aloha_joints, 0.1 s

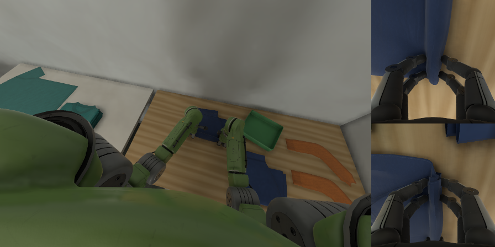R joints -10 -23 46 77 141 115 -26, 442 -136 20, 11 1 -99, -99 5 -11, 17, tips 18 -15 147, 18 18 148, -18 19 147, -18 -18 147. L joints -21 -19 49 68 35 -113 55, 451 66 22, 11 0 -99, -99 5 -11, 25, tips 18 21 147, 18 -20 147, -18 -20 147, -18 18 148. Torso joints 743. Base. Camera 93 17 792, 47 12 -88, 26 -97 0
[-0.365, -0.329, 0.861, 1.181, 0.608, -1.973, 0.961, 0.20, 0.018, 0.021, 0.147, 0.018, -0.020, 0.147, -0.018, -0.020, 0.147, -0.018, 0.018, 0.148, -0.176, -0.395, 0.799, 1.337, 2.465, 2.005, -0.446, 0.14, 0.018, -0.015, 0.147, 0.018, 0.018, 0.148, -0.018, 0.019, 0.147, -0.018, -0.018, 0.147, 0.743, 0.000, 0.000, 0.000]

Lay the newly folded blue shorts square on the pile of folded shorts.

[-0.364, -0.291, 0.810, 1.197, 0.613, -1.986, 0.967, 0.08, 0.018, 0.019, 0.147, 0.018, -0.015, 0.147, -0.018, -0.015, 0.147, -0.018, 0.010, 0.147, -0.173, -0.401, 0.836, 1.293, 2.470, 1.994, -0.441, 0.01, 0.018, -0.012, 0.147, 0.018, 0.016, 0.146, -0.018, 0.012, 0.146, -0.018, -0.013, 0.147, 0.742, 0.000, 0.000, 0.000]
